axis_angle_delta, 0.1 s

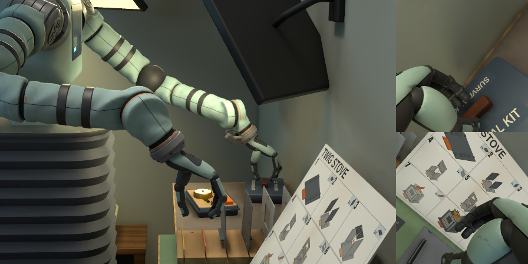R 350 -565 187, 0 0 -100, 100 -9 0, 33, tips 12 17 104, 18 62 105, 3 62 105. L 574 102 51, 0 0 -100, -99 15 0, 25, tips 13 -21 104, 18 -58 105, 3 -59 105. Camera 286 -1657 568, 6 98 -21, 100 -5 1

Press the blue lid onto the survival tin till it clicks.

right position: 0.0 0.0 0.0; gripper: 3.3; thumb: 0.0 0.0 0.0; index: 0.0 0.0 0.0; middle: 0.0 0.0 0.0
left position: 0.0 0.0 -1.0; rotation: -0.26 -0.92 -0.28 0.1; gripper: 2.0; thumb: 0.0 -0.5 -0.1; index: 0.0 0.4 -0.1; middle: 0.0 0.2 0.0
